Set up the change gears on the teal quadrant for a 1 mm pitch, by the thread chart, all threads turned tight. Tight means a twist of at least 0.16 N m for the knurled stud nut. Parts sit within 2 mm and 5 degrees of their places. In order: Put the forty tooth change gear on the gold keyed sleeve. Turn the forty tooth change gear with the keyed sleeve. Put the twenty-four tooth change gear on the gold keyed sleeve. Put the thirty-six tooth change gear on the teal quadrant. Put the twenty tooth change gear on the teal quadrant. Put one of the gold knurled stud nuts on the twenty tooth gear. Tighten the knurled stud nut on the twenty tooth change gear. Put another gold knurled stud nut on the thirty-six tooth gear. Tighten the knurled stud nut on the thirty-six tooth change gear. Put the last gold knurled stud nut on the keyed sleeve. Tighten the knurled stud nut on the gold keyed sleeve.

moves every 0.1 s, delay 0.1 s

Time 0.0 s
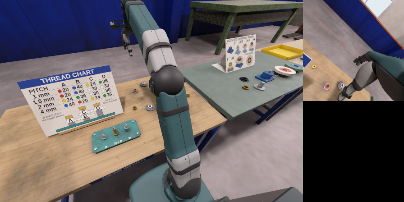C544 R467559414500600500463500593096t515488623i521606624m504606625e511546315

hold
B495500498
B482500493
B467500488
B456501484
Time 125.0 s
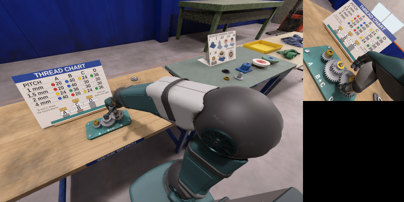C544 R446621350493600507431490571055t523507624i521577625m505577625e528532272

hold
hold
R500500500t499502500
R500500500501498499500t499504500i500495500m499495500
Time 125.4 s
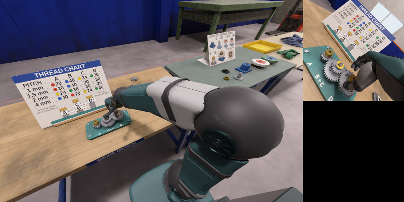C544 R447620350493600507431490571046t516516624i521577625m505577625e528532271

R501501500503494496500t499504500
R502500500505491493500t500504500i500496500m500496500
R503500500506488492500t500501500i499500500m501500500
R503501500507487491500t500506499i500496499m500498499
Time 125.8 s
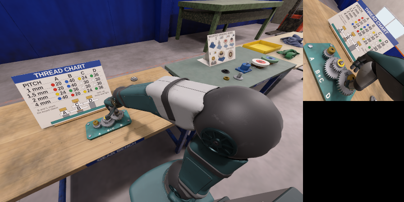C544 R448621350501599513421492561037t515520624i521572625m504572625e528532271

R503501500508486491500t500502500i500499500m500499500
R503501499508486492500t500505500i500496500m500498500
R504501499509486492500t500511498i500493499m500497499
R504501499509487493500t499500500i500501500m500501500
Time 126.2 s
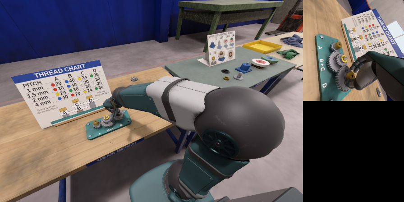C544 R450621350509596527409497542028t516525624i521567625m504570625e529532271

R503501500508489494500
R502501500506491495500t499495501m500502501
R502501500505494497500
R501500500503497499500t500499500
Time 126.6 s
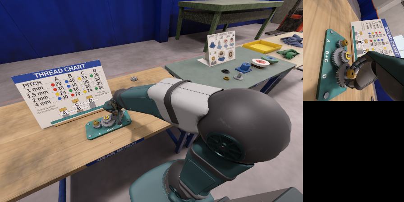C544 R451621351511592538404500529034t515522624i521571625m504572625e530532270

hold
hold
R500500500500500500500t500505500i500496500m500495500
hold
Ri500496500m500495500
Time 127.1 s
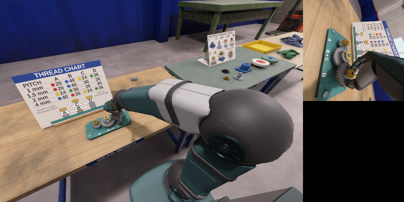C544 R451621351511591539404500528032t515523624i521570625m504570625e530532270

Rt500504500i500501500m500495500
Rt500504500m500495500
Rt500504500m500495500
Rt500499500m500498500
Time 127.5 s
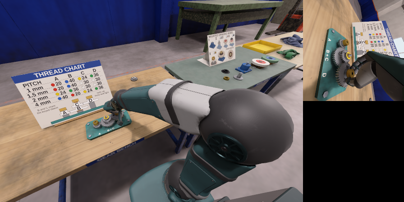C544 R451621351511591539404500528022t515529624i521569625m504563626e530532270

Rt501509498i500494499m500497499
Rt501516495i499489497m500495497
Rt502519494i499488497m500494497
R500500500499501500500t502521493i499487497m500493497
R500499500496505501500t503522492i500487496
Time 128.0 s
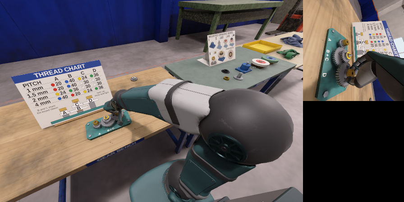C544 R451621351511592538404500529018t515531624i521567625m504562625e530532270

R500499501492509503500t503523492i500485496m501491497
R500499501490512504500t504525491i500484495
R500499501490513504500t505528489i499483494m501490496
R501500501490514505500t506531486i498481493m500489495
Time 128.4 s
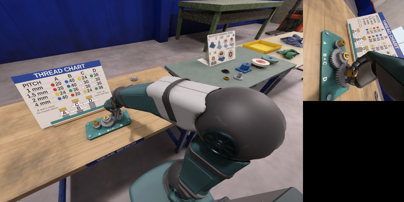C544 R451621350511596524410500544017t512531624i522565625m504561625e528532271

R501500501490515506500t508533485i498481493
R501499501490515506500
R501499502491516506500t512532486
R502499502491516507500
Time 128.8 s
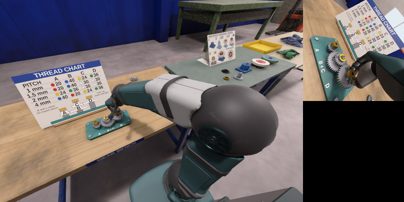C544 R450621350506599508422500563016t507532623i521564625m503562625e527532272

R502499501492517508500t515532485
R502499501492517508500
R502499501492516508500t517532486m502488495
R501499501493516509500
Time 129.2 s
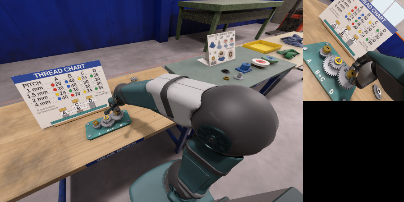C544 R450621350495600496440500580015t506533623i521564625m503562625e527532272

R501500500494516510500t519531486i499481493m501487495
R501500500494515510500
R501500500494515510500t521532486
R501500500495515510500
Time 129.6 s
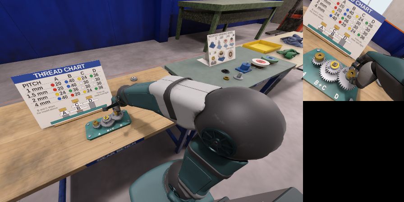C544 R450621350479597491459500591014t505534622i523564625m503563625e529532270

R500499500496514511500t523531486i497481492
R500499500497513511500
R500500500497512510500t524531486m502485494
R499500500498508507500t525531485
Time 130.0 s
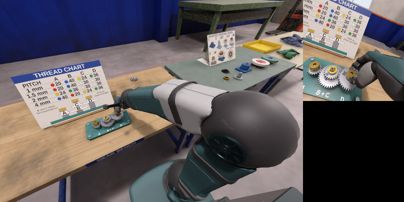C544 R450621350463592491477500597015t505534622i521565625m503563626e530532268

hold
Rt513529487m501487494
hold
Rt510522492i500485495m500490496
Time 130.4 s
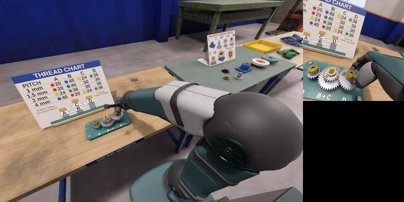C544 R451621350461591492479500598014t504535622i520565625m504564626e531532268

R498499500t505507499i500495499m500496499
Rt502498500i500501500m500501500
R497499499t502497500i499504500m500504500
Rt503495500i500505500m500505500
Rt508486502i500512500m501511500
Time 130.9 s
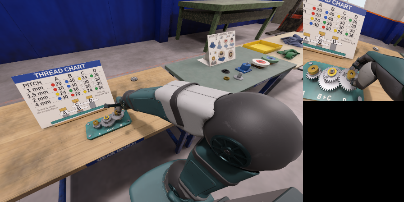C544 R451621351460591492479500598019t503532622i521567625m504566626e531532268

Rt510486502i500507500m501510499
Rt509491502i500502500m500505500
Rt505498501
R500500500500499499500t502504500i500496500m500495500
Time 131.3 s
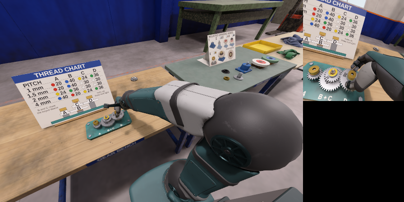C544 R450621350460591492479500598043t514518624i521575625m504576625e531532268

R500499500501496496500t501509499m500498499
R500499501502493493500t501503500m500497500
R499500501503490491500t501507499i500496499m500497499
R498500500503487490500t500498500i501500500m500501500
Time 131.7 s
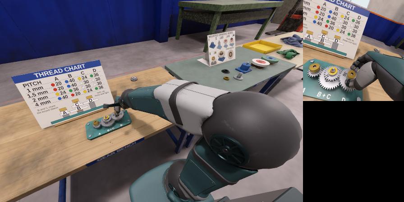C544 R451620351468594491472500596033t515524624i521571625m504572625e530532270

R498499500504486489500t500505500i500496500m500499500
R499499500505486490500t499497501i500501501m500500501
R498500500505485490500
R498500499505485490500
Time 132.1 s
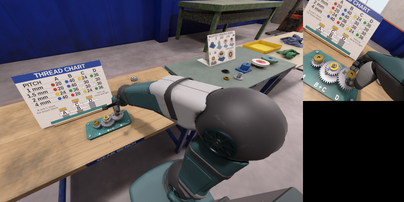C544 R451621351485599492452500588030t515525624i521570625m504571625e528532272

R498500499506485491500t500498500i500501500
R499500499507485492500
R499500499507485493500
R499500499507485493500
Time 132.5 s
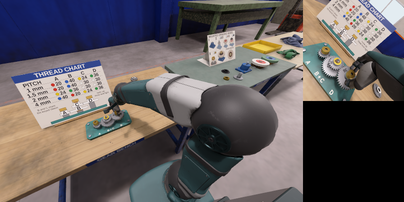C544 R451621351498600498435500576034t515522624i521571626m504571626e527532272

R499500499507485493500
R499500499508485493500
R499500499509485494500
R500500498509486495500
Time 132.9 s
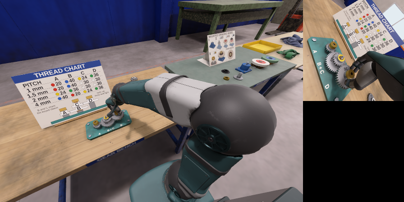C544 R451621351509599513418500557034t515522624i521571626m504571626e527532272

R500500498509486495500
R500501498510486495500
R500501498510487496500
R500500498509489497500
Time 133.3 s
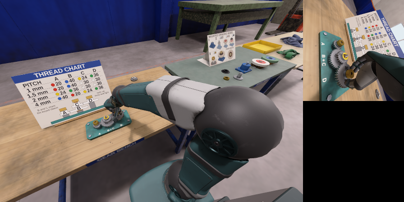C544 R451621351512595530408500538034t515522624i521571626m504571626e529532271

R500500499506492497500
R500501500504496498500
R500501500502498500500
hold
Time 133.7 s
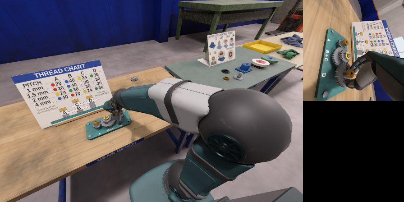C544 R451621351511591539404500528034t515522624i521571626m504571626e530532270

hold
Rt500505500i500494500m500494500
hold
Rt500505500i500494500m500494500
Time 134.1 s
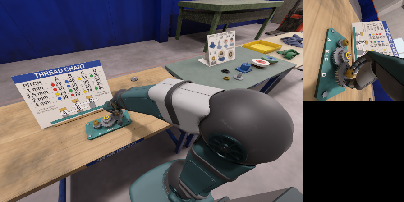C544 R451621351511591539404500528027t515525624i521567626m504567626e530532270

Rt500504500i500499499m500494499
Rt500504500i500499499m500494499
Rt500499500m500494500
Rt500501500m499500500
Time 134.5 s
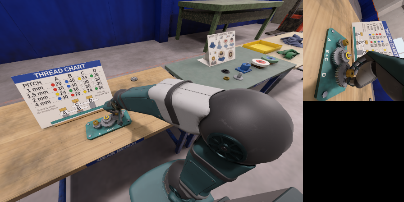C544 R451621351511591539404500528022t515527625i521567625m504561626e530532270

Rt501514496i499491498m500497498
Rt503526491i499483495m501493496
Rt504533486i499478492m501489495
R500499500499501500500
R500499500495505501500t505532486i499477491m500489495
R500499500492509503500
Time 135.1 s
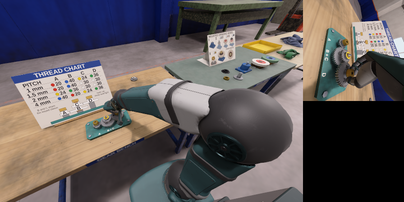C544 R451621351512592538405500530017t514531624i521566625m504560625e529532270

R500499501490512504500
R500499501490513504500
R501499501490514505500
R501499501490515506500
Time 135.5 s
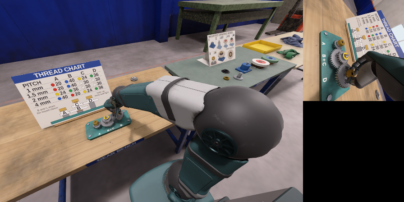C544 R451621351511597522411500546016t511531624i520565625m503560624e528532272

R501499501490515506500
R501499501491516506500t511532486m501490496
R501499500491516507500
R501499500492516508500t515532486i499480492
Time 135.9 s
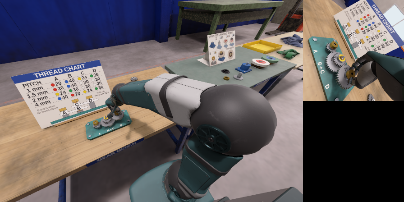C544 R450621350505600506424500565015t507531623i521564625m503560624e527532272

R501499500492516508500
R501499500492517508500t518532486
R501499500493517509500
R501499500494516510500t522532486m502488495
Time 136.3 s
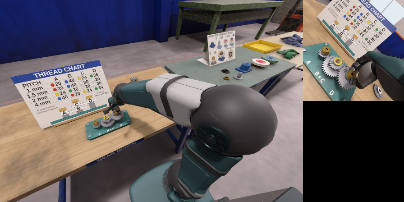C544 R450621350493600495442500581014t503533622i521563625m503561625e527532272

R501499500494515510500
R500499499494515510500
R500499499495515510500t525531486i499480492m501487494
R500499499496514511500t516529488i499481492m501488495
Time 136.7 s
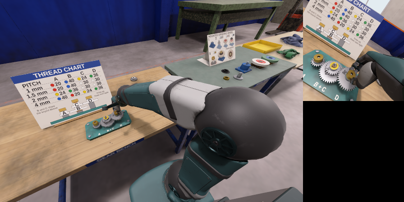C545 R450621350477597490461500592012t502535621i521563625m504562625e529532270

R499499499496513511500
R499499499497512510500
R499499499498508507500t519525490m501486494
hold
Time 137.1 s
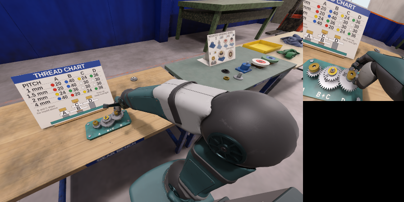C544 R450621351462592491478500597010t498538620i522562625m504563625e530532268

hold
Rt517524492m500487495
R497498499t515515497i499488496m500493497
Rt512497502i499502499m500503499
Rt516484505i500511501m500510500
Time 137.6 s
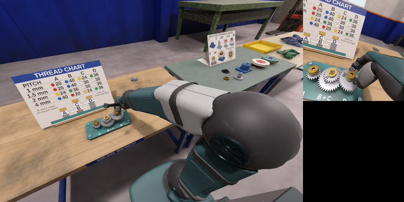C544 R450621351461592491479501598012t498537620i522563625m504564625e530532268

Rt517481504i499512500m500511500
R498499499t514484503i499510501m500509501
Rt506493500i500503500m500503500
Rt501499500
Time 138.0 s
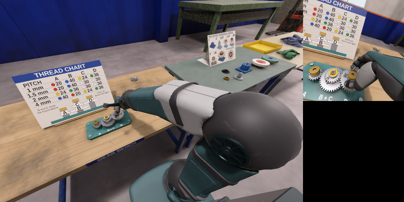C544 R450620350460591491479500598043t516517624i521575625m504575625e531532268

R500500500500499499500t499505500i500496500m500497500
R499500501501496496500t499509500m500498500
R499499501502493494500t499504500m500497500
R499499500503490491500t500508498i500494499m500496499
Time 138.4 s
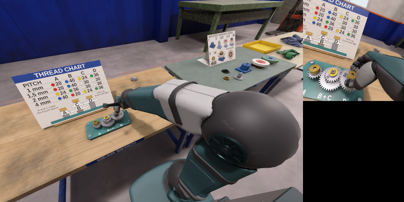C544 R450620351465593491474500596033t515524624i521571625m504572625e530532269

R499500500504487489500t500498500i500499500m500499500
R499500500504486489500i500501500
R499500500505486490500t500496501
R498500500505485490500
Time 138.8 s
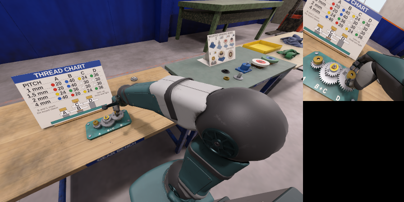C544 R450620351483598492454500589033t515523624i521571625m504571625e529532271

R498500499505485490500
R499500499506485491500
R499500499507485492500
R499500499507485493500
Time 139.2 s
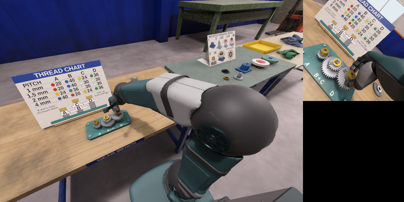C544 R450621351498600499435500576034t515522624i521571625m504571625e527532273

R499500499507485493500
R499500499508485493500
R499500499508485494500
R500500498508486494500
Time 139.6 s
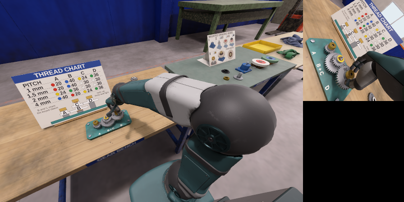C544 R450621351508599511419500559034t515522624i521571625m504571625e527532272

R500500498509486494500
R500501498510485494500
R500501498510486495500
R501501498509488496500
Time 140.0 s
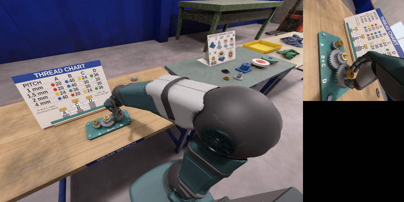C544 R451621351512596526409500542034t515522624i521571625m504571625e528532272

R501501498509489497500
R500501499507492498500
R500500499504495499500
hold
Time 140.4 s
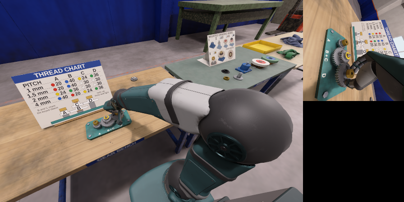C544 R451621351511591539404500528034t515522624i521571625m504571625e530532270

R500500500
Rt500506500i500496500m500495500
hold
Rt500505500i500496500m500495500
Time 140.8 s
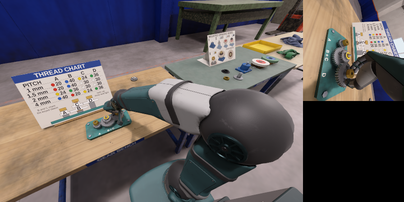C544 R451621351511591539404500528026t515526624i521568625m504567625e530532270

Rt500504500i500496500m500495500
Rt500504500i500501500m500495500
Rt500499500i500501500m500495500
Rm500495500
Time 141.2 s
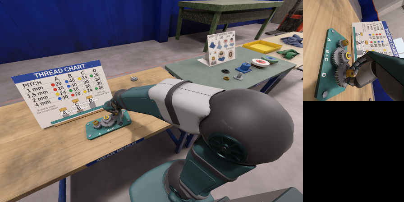C544 R451621351511591539404500528023t515527625i521568625m504562626e530532270

Rt500508498i500494499m500498499
Rt502521494i499486497m500495497
Rt502522493i499486496m500494497
R500500500499501500500t502522492i499486495m501493496
R500499500496505501500t502523492i500484495
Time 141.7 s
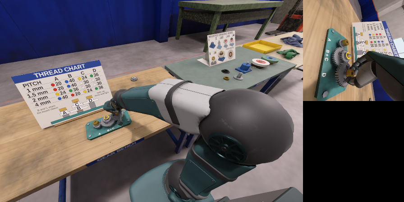C544 R451621351511592539404500529018t515530624i520566625m504561625e530532270

R500499501492509503500
R500499501490512504500t503526490i500483494m500492497
R500499501490513504500t505530488i499481493m500490496
R500500501490514505500t506533486i498479492m500489496
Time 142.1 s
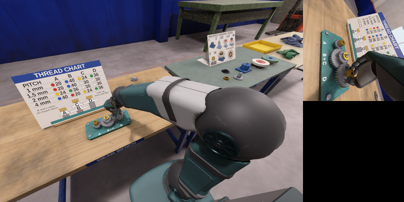C544 R451621351512596526409500542017t513531624i522565625m504561624e529532271

R500500501490515506500t508533486
R500499501490515506500m501490496
R500499501491515506500
R501499501491516507500t513533486
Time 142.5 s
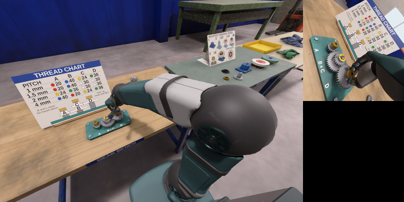C544 R450621350506599508422500563016t508531624i521564625m504561624e527532272

R501499500492516508500
R501499500492516508500t516533486i499482493
R501499500492516509500
R501500500493517509500t519533486i499482493
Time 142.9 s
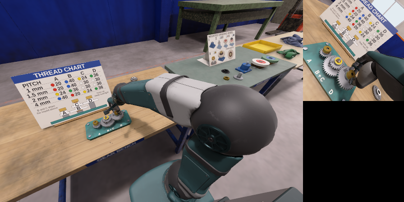C544 R450621350495600496439500579015t504532623i521563625m504562625e527532272

R501499500494516510500t522532485m500488495
R501499500494516510500
R500499500494515510500t525532486m500487495
R500499500495514510500
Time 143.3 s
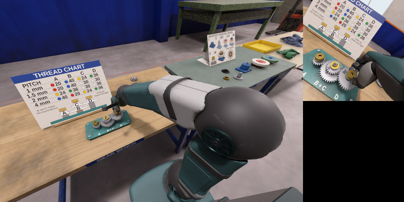C544 R450621350479597490459500591013t502535622i522563625m503563625e528532270

R499499500496514511500t516528488m502488495
R499499500497514511500
R499499500497512511500
R498499500498507507500
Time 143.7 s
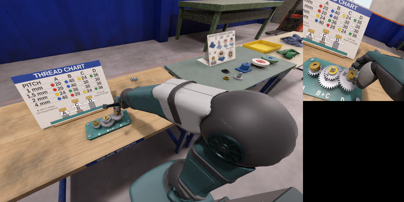C544 R450621350463592491477500597011t499537620i522563625m504564625e530532269

hold
R497499500500501501500
hold
Rt515519494i499486494m500490496
R497498500t505507499i499495499m500497499
Rt500499500i500501500m500501500
